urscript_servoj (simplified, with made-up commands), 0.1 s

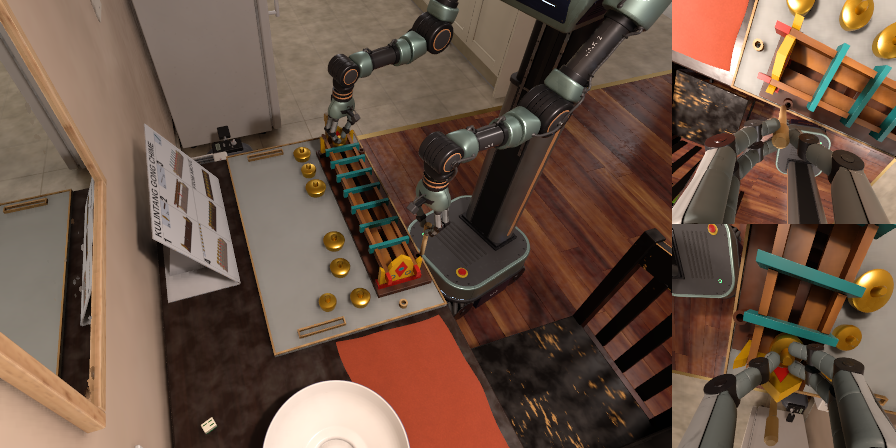R joints 14 1 78 -1 -91 -5, 503 -254 868, 2 -3 -100, 100 8 2, 8, tips 0 -13 146, 12 13 146, -12 12 146. L joints 26 -4 72 -5 -100 97, 554 217 933, -2 3 -100, 10 -99 -3, 6, tips 0 12 145, 12 -12 146, -12 -11 146. Torso joints 875. Base. Camera 1127 685 1800, -34 -53 -77, -84 54 0
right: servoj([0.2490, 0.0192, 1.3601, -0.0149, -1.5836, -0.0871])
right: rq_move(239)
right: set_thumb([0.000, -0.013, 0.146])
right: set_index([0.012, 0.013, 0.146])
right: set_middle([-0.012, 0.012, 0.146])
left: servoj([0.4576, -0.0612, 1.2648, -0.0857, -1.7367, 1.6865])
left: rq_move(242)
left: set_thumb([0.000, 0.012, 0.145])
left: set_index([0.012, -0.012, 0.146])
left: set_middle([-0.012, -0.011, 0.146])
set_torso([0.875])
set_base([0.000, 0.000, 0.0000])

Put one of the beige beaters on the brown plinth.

right: servoj([0.2476, 0.0185, 1.3632, -0.0158, -1.5852, -0.0870])
right: rq_move(223)
right: set_thumb([0.000, -0.019, 0.146])
right: set_index([0.012, 0.018, 0.146])
right: set_middle([-0.012, 0.017, 0.146])
left: servoj([0.4600, -0.0776, 1.2319, -0.1047, -1.7005, 1.6789])
left: rq_move(255)
left: set_thumb([0.000, 0.000, 0.140])
left: set_index([0.012, -0.001, 0.141])
left: set_middle([-0.012, 0.000, 0.141])
set_base([0.000, 0.000, 0.0001])
